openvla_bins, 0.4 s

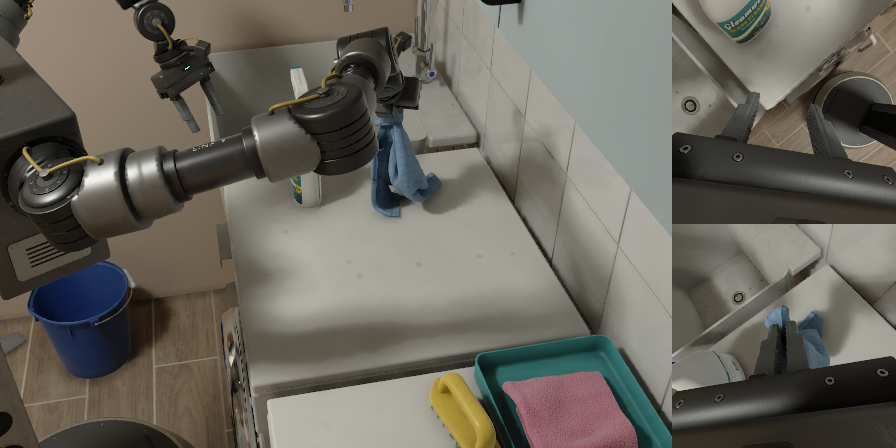R 113 -222 1558, 21 14 97, 97 13 -23, 7. L -256 -209 1631, 40 82 41, -66 57 -49, 54. Base. Camera 995, -3 -80 -61

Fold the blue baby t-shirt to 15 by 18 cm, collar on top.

123 118 82 143 149 140 18 131 123 124 112 129 112 135 128 128 128
